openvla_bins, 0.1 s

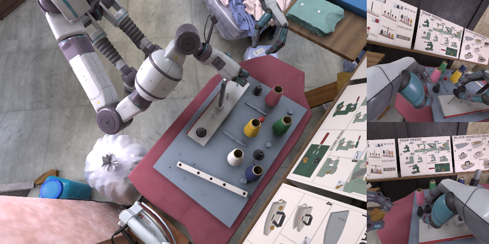R 216 -187 901, 59 4 81, 51 76 -40, 18, tips 22 38 153, 34 75 155, 9 77 154. L 310 -295 931, -36 82 44, -83 -49 25, 38, tips 21 -29 153, 33 -87 155, 9 -87 154. Base. Camera 1736, -8 -34 -94

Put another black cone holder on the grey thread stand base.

128 129 130 128 128 128 6 128 128 128 128 128 128 128 128 128 128 128 128 128 128 128 82 128 128 128 128 128 128 128 128 128 128 128 128
